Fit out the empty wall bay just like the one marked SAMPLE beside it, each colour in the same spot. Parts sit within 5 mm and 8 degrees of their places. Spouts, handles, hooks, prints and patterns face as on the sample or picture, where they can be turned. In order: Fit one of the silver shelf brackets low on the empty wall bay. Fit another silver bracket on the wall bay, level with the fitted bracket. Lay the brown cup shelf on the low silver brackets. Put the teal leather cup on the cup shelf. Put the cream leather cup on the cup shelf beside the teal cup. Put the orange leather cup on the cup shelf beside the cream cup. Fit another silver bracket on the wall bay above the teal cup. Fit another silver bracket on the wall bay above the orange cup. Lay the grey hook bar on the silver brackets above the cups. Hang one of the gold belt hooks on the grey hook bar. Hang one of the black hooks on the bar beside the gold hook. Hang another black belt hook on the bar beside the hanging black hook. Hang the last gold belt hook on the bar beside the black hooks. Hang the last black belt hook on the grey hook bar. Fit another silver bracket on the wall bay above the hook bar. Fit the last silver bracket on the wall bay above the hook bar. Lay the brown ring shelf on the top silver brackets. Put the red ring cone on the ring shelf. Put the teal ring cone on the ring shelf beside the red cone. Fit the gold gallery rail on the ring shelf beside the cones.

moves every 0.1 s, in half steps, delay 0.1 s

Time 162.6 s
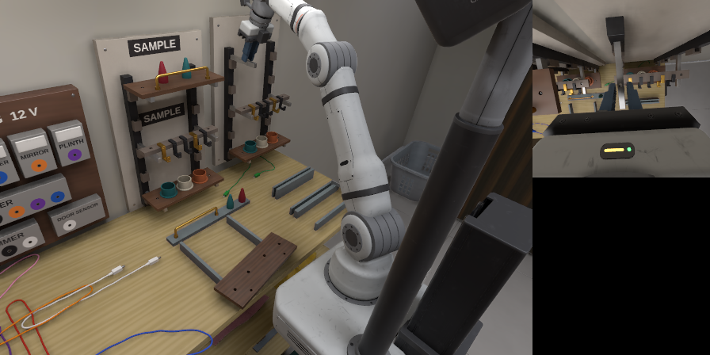C534 R493572539476594524570500572019e545549447

R560498473503500504507
R583520463504500505500
R593534462506500506500
R594548464504500505500
R594554469504500505500
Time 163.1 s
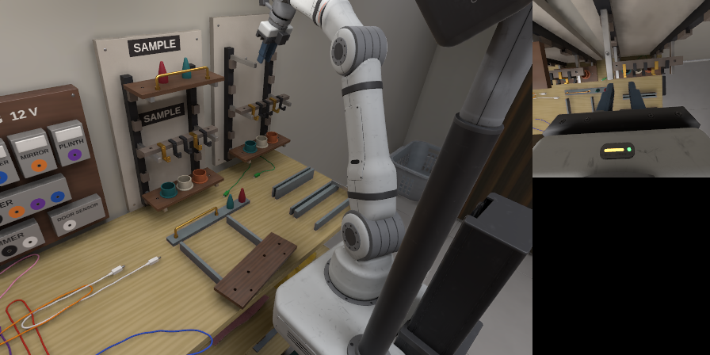C534 R510575532472592527569500572026e559535428

R591562474504500505500
R588566479504500505500
R583574485504500505500
R578578490504500505500
R575582495504500505500
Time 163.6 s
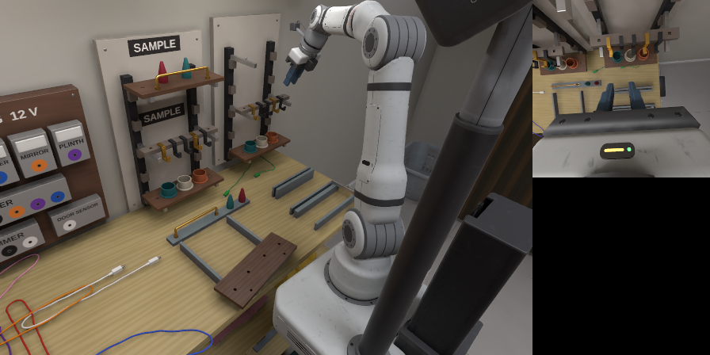C534 R532592527467589531569501572026e568530417

R573584496505500503500
R572586498505500503500
R572586498504500505500
R572586498506502506500
R572588498506502506500
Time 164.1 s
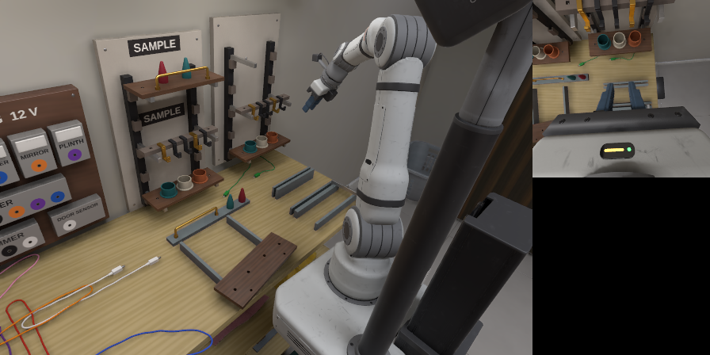C534 R551613526463586534569501572026e573530419

R571586495504500505500
R573586496504500505500
R572588498504500505500
R570588497504500505500
R566588495505500503500
